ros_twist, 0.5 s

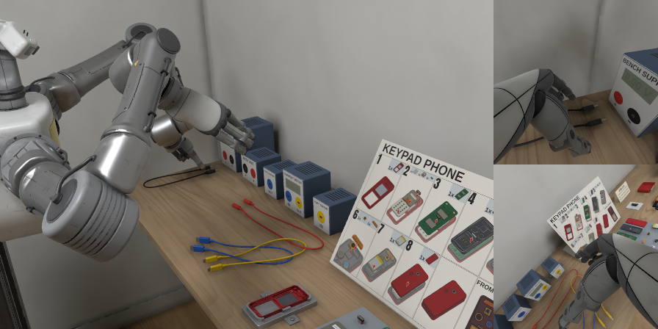R 467 -300 330, 48 58 -66, 56 -78 -28, 104, tips 9 -10 133, 25 112 135, 7 113 135, -11 113 131. L 528 236 59, 55 6 -83, 11 -99 0, 54, tips 11 -2 134, 17 -99 136, 6 -47 80, -11 -43 72. Base. Camera 161 -1293 670, 31 87 -38, 93 -36 -8

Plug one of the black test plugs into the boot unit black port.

right_twist: {linear: {x: 0.000, y: 0.000, z: 0.000}, angular: {x: 0.00, y: 0.00, z: 0.00}}
right_gripper: {position: 0.104}
right_thumb: {thumb_x: 0.000, thumb_y: 0.000, thumb_z: 0.000}
right_index: {index_x: 0.000, index_y: 0.000, index_z: 0.000}
right_middle: {middle_x: 0.000, middle_y: 0.000, middle_z: 0.000}
right_ring: {ring_x: 0.000, ring_y: 0.000, ring_z: 0.000}
left_twist: {linear: {x: -0.002, y: 0.000, z: -0.016}, angular: {x: 0.00, y: 0.00, z: 0.00}}
left_gripper: {position: 0.026}
left_thumb: {thumb_x: 0.007, thumb_y: -0.034, thumb_z: -0.024}
left_index: {index_x: 0.000, index_y: 0.034, index_z: -0.025}
left_middle: {middle_x: 0.000, middle_y: 0.000, middle_z: 0.000}
left_ring: {ring_x: 0.000, ring_y: 0.000, ring_z: 0.000}
cmd_vel: {linear: {x: 0.000, y: 0.000}, angular: {z: 0.000}}
